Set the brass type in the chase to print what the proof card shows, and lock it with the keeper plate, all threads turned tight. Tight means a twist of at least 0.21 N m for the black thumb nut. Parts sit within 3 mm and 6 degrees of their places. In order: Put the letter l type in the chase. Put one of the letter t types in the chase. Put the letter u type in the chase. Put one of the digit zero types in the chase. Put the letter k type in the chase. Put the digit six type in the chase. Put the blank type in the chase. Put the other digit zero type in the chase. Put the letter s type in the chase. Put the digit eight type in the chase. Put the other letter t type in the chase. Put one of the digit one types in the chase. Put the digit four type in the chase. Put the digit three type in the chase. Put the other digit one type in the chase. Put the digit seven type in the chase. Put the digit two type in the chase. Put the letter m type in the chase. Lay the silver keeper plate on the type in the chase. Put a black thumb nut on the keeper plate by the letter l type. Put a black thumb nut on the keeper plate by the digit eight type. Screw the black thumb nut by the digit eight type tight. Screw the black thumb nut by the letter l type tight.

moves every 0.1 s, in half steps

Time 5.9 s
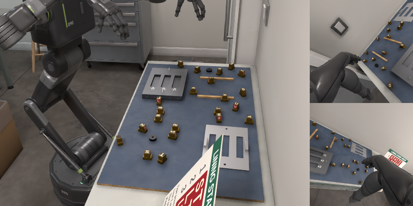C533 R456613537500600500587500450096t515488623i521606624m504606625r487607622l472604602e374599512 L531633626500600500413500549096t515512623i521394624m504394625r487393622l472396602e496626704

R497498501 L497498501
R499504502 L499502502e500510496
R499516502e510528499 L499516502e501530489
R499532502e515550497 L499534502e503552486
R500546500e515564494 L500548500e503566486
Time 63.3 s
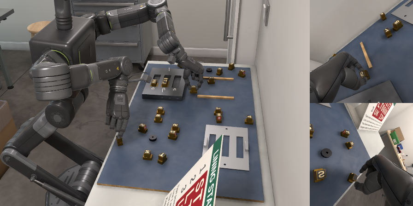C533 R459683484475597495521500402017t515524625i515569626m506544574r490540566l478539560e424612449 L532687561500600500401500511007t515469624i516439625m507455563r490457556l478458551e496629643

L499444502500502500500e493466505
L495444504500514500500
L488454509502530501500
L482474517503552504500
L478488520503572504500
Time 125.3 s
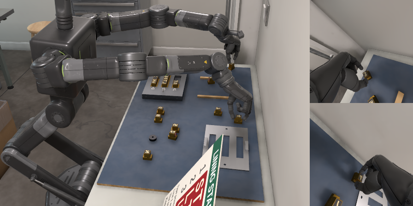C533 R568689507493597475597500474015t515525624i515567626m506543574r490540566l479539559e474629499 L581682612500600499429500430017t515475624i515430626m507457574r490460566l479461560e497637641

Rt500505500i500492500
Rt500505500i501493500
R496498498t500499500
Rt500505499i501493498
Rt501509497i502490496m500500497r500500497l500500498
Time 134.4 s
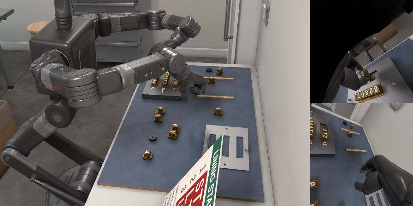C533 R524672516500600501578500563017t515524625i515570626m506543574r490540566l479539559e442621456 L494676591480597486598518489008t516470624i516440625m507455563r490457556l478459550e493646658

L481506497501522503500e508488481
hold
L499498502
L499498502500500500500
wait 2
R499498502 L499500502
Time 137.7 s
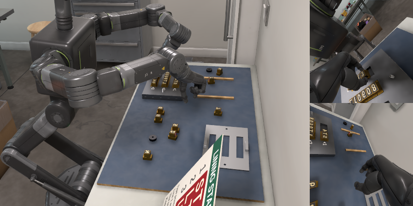C533 R524672516500600501577500563017t515524625i515570626m506543574r490540566l479539559e442622456 L492686589495599485597501477010t515472624i516438626m507455563r490457556l478459550e493641658

Lt500502500i499498500
Lt500504500i500494500m500500502r500501502l500501501
Lt500503500m500499504l500501503
Lt500501500m500501505r500501505l501502506
Lm499502507r500501504
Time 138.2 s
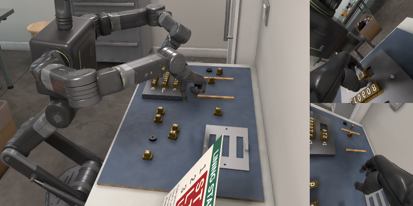C533 R524672516500600501577500563017t515524625i515570626m506543574r490540566l479539559e442622456 L492686590495599485597501477017t515475624i515433626m507454565r490458557l478460552e493641658

Lm499501504r500501507l500501503
Lm499499503l500500502
L499492502m500500502r500501504l500500502
L499474502m500500502r500500502
L499456502500498500500t500501500i500499499m500500502l501500502e498474499
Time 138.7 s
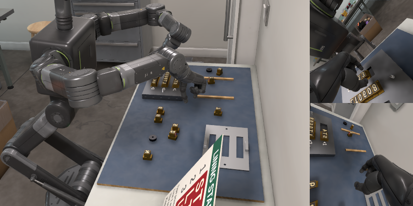C533 R524672516500600501577500563017t515524625i515570626m506543574r490540566l479539559e442622456 L492684590495599485597501477016t515475624i515432626m506456572r490460565l478461558e493640658

L504446509500486500500m500500502e493470512
R500498504500502500500 L512448520503468499500e486474529
R506500519500506500500 L525458534504444500500e475482555
R515496540498508499500 L534470546504424500500m500501501e464486571
R525498566498514499500 L541484554504412500500e453496582
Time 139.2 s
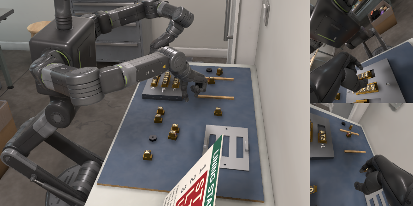C533 R526672520500600500580500561017t515524625i515570626m506543574r490540566l479539559e445620458 L498672596501599487599501515017t515475624i515431625m506456574r490460566l479461559e488633669

R535496590500522500500 L544492558504406500500e445500584
R541498604500526500500 L544498558505406503500e441500579
R546500609498528499500 L545498556504404505500e441502570
R547496610499528497500 L546496554504404505500e441502563
R546498609501528498500 L546498554504404505500e439500558
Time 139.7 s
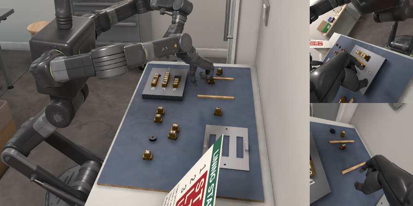C533 R538672547500600500591500541017t515524625i515570626m506543574r490540566l479539559e461612480 L510672611505600496551501586016t515475624i515431625m506457574r490460566l479461559e473633689

R544498608501526498500 L544498553503406504500
R543502605498526499500 L544496553502406505500
R542516603500526500500 L543496551502408505500
R541532597501526498500 L540496547500416504500
R531544574501520498500e526554589 L529498534498436504500
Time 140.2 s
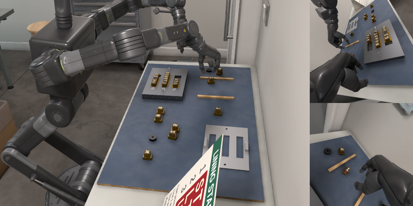C533 R550676575499600500598501518017t515524625i515570626m506543574r490540566l479539559e473615512 L523672626501600500470500595016t515475624i515431625m506457574r490460566l479461559e460634699

R518544546499512497500e523564558 L518498521499456502500e481498515
R508530518 L507496508500478500500
R501508503501502498500
L496498498
hold
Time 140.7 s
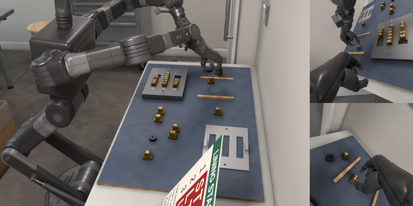C533 R553682581500600500599500512017t515524625i515570626m506543574r490540566l479539559e476623519 L525671629501600500451501587016t515475624i515431625m506457574r490460566l479461559e457634701

R498500499
R502508501
R504518502500498500500e505524507
R504526502e507538504
R501526498e505540496
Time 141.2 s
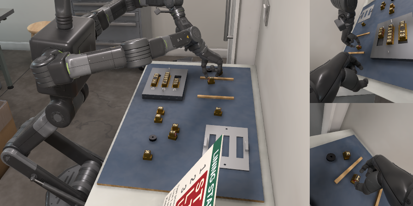C533 R553686582500600500599500513017t515524625i515570626m506543574r490540566l479539559e477628519 L525672629501600500451501587016t515475624i515431625m506457574r490460566l479461559e457634701

R499518497e504532497
R496510498t500503500i500497500e501520498
Rt500505500i500494500e500512500
Rt499505500
Rt499505500i500494500
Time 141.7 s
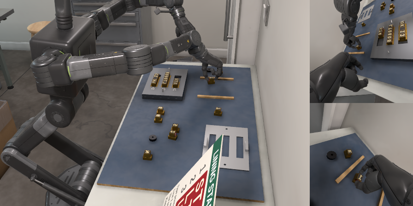C533 R554689582500600500599500513011t515528625i515565626m506543574r490540566l479539559e477632518 L525672629501600500452501587016t515475624i515431625m506457574r490460566l479461559e457634701

Rt499500500i501494500
Rt500499500i500494500
Rt500501500i500497500
Rt501507498i501495498m500500499
Rt501512497i501491497m500500497r500500497l501501498
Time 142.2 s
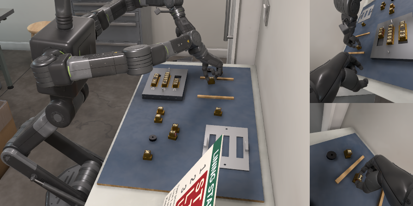C533 R554689582500600500599500513008t515529625i516561626m506543574r490540566l479539559e477632518 L525672629501600500452501587016t515475624i515431625m506457574r490460566l479461559e457634701

Rt501514496i502489495
Rt501512497m500500497r500500497l501501497e501510503
R498498499t501512497i502488496m500500497r500500497
Ri502489497m500500497l500500498
Rm500500497r500500497l500500498e501510503
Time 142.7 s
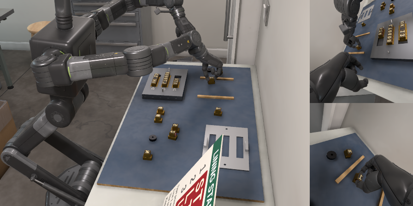C533 R554689582500600500599500513007t515530624i516560625m506544570r490540562l479540556e477634518 L525672629501600500452501587016t515475624i515431625m506457574r490460566l479461559e457634701

hold
Rm500500497r500501497l500501498
hold
Rm500500497r500501497l500501498
hold
R497498496m500501497r500501498l500501498
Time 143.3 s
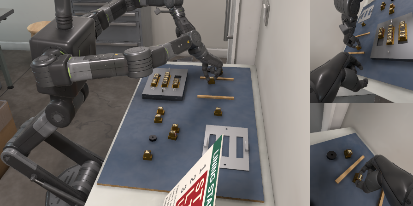C533 R554689582500600500599500513007t515530624i516560625m506544565r490541557l478541552e477635518 L525672629501600500452501587016t515475624i515431625m506457574r490460566l479461559e457634701

hold
hold
hold
R497486496e500504500
R497470496e499508497
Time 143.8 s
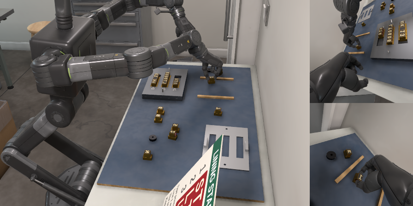C533 R554689582500600500599500513007t515530624i516560625m506545563r490542556l478542551e477635518 L525672629501600500452501587016t515475624i515431625m506457574r490460566l479461559e457634701

R496454498e499492502
R494446499
R476450498497506501500
R453466499495512504500
R419482502491520509500
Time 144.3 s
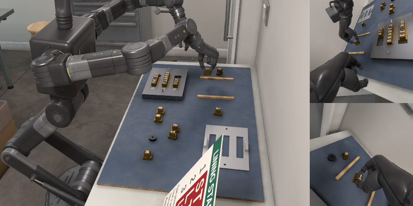C533 R547678582498600497600502507007t515530624i516560625m506545563r490542556l478542551e477630516 L525672629501600500452501587016t515475624i515431625m506457574r490460566l479461559e457634701

R390492502486528513500e493466496
R376498503485532515500e494468506
R381498501487530516500e496476511
R405498499490524515500e497482514
R436498497493516510500
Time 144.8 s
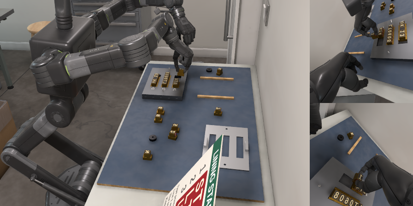C533 R519677582485598489597513482007t515530624i516560625m506545563r490542556l478542551e476623516 L525671629501600499452501587016t515475624i515431625m506457574r490460566l479461559e457634701

R467498498494508506500
R487498500498502504500
hold
hold
R496514498501498498500
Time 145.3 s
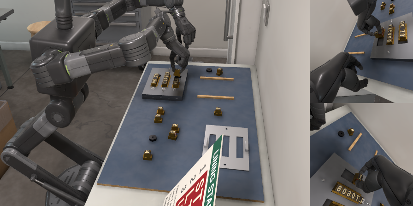C533 R516677582483598488597514480007t515530624i516560625m506545563r490542556l478542551e475622517 L525672629501600500452501587016t515475624i515431625m506457574r490460566l479461559e458634701

R496530500t502512497r499501499
R496530498503498499500
R498520499503498499500e505526496
R501508498500500496500e504524497
R501504498499500493500e504518502
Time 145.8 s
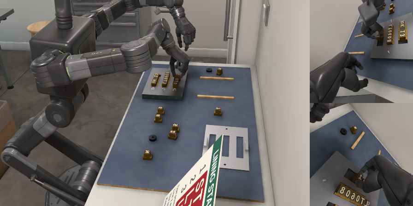C533 R516684582485598489597512481007t515531624i516561626m506545563r490543556l478542551e476628515 L525672629501600500452501587016t515475624i515431625m506457574r490460566l479461559e457634701

R496502498496500482500e502510501
R490504497495500472500
R490506497497500476500e502518496
R492506493500500488500e503524495
R494504490
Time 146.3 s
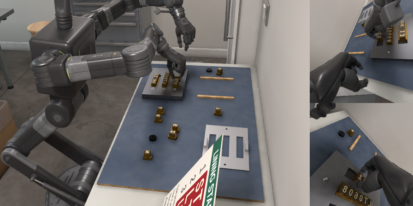C533 R515685582501599486598497481007t515530625i516560625m506545563r490543556l478542551e477632514 L525672629501600500452501587016t515475624i515431625m506457574r490460566l479461559e458634701

R496502491499500497500
hold
hold
hold
hold
Rt501507498i500495498
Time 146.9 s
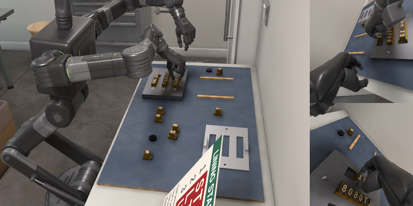C533 R515686581502599486598496481007t515530625i516560625m506545563r490543556l478542551e477632514 L525672629501600500452501587016t515475624i515431625m506457574r490460566l479461559e457634701

Rt500501500i500500501
R496496498t500499500i500501500
Rt500498500i500501500
Rt500498500i500501499
Rt500497500i500502500
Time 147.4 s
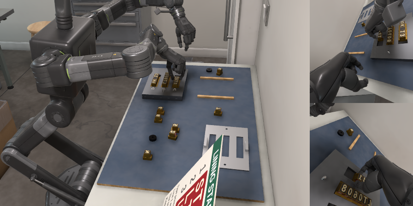C533 R515686581502599486598496481011t515528625i516563626m506545563r490543556l478542551e477632514 L525672629501600500452501587016t515475624i515431625m506457574r490460566l479461559e458634701

Rt500496500i500506500m500500503r500499504l501498502
Rt500498500i499505500m500499504r500499503l500499503
Rm500499508r500498507l501498506
Rm500498505r500499504l500500504
Rm500498504l500500502
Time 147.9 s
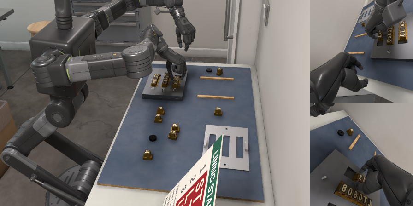C533 R515686581502599486598496481015t515525625i515568626m506543570r490541562l478540556e477632514 L525672629501600500452501587016t515475624i515431625m506457574r490460566l479461559e457634701

Rm500499503r500500502l500500502
R498484499m500500502
R498464499m500501502r500500502
R497460489500494500500t500499500i500501500r500500502l501500501 L500496488500496500500
R495476475502480501500m500501501 L505498471500494500500
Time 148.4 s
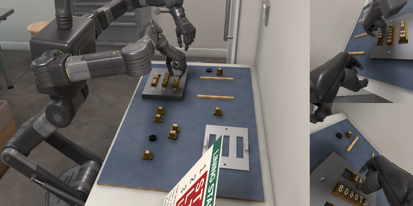C533 R515681580502599486598496483015t515525625i515569626m507542573r490541564l478540558e477630512 L525672628501600499451501587016t515475624i515431625m506457574r490460566l479461559e458634701

R494492449502458501500m500501501r500500502l501500501 L511498442502490501500
R492498423504436502500m500501501l500499501 L519498415502484501500
R490498406505420503500e447514342 L523498394500480500500e563472448
R488498400505414503500e428518343 L524498385501480498500
R486500404505414503500e417514359 L523496390501480498500
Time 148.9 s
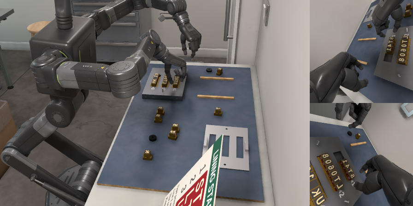C533 R513680561507599491592497540017t515525625i515570626m507543574r490541566l478539560e466632479 L531672606500600500439500579016t515475624i515431625m506457574r490460566l479461559e472628689

R488500414503420504500e422510392 L521498402500480500500
R491496420503428504500 L520498413498482499500
R493498425503432504500 L518498416499482497500
R494498424503432504500 L519498415501484498500
R494498424503432504500e471522473 L520498413500484500500
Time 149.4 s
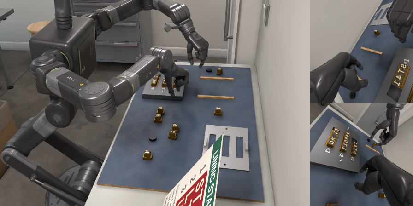C533 R511680542508600497552498585017t515525625i515570626m507543574r490541566l478539560e449637458 L536672584500600500427500569016t515475624i515431625m506457574r490460566l479461559e486623669

R493498417500426504500 L521498407500482500500
R491498411500420504500 L523498399499480497500e534482396
R490498406500412504500 L525498391499480497500
R488498400500406504500 L526498385500478500500
R489498399497404505500e536498533 L527498383500476500500
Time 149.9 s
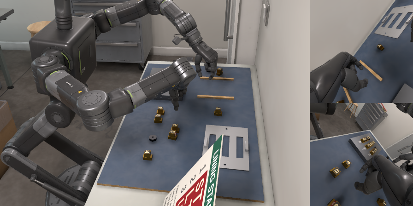C533 R509680519505600503483498599017t515524625i515570626m507543574r490541566l478539560e449642458 L543672557500600501417499555016t515475624i515431625m506457574r490460566l479461559e495620641

R490498401495406504500e541488538 L527498383499476497500
R490498413494416503500e537484536 L522506396499480497500
R491498429494430503500e529472530 L517520418500484500500
R491496441492440502500e521446525 L516528433498486499500
R494502449493450501500e514440524 L514536444499488497500e489548419
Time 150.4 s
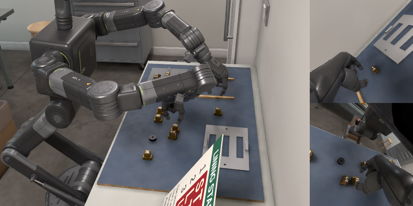C533 R507680495501600503421498561017t515524625i515570626m507543574r490541566l478539560e455636465 L549675529499600501408498539016t515475624i515431625m506457574r490460566l479461559e494624609

R495510459495458502500e512454520 L511540454499490497500e487562432
R496512473497474501500e508476514 L506536472e491550454
R499504490497490501500
R497498501
hold
